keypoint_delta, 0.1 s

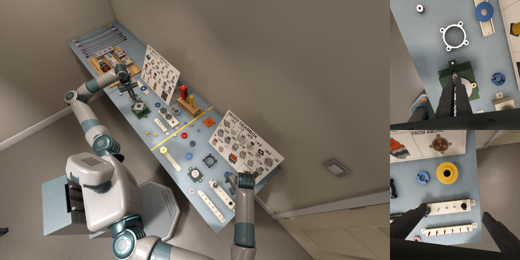R 201 1020 179, 0 100 0, 42 0 -91, 128. L -470 1049 868, 0 100 0, 87 0 50, 5. Base. Camera 1173, -1 87 49, 100 1 0

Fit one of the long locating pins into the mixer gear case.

R500500500 L500509500495501499504501503 B500500500
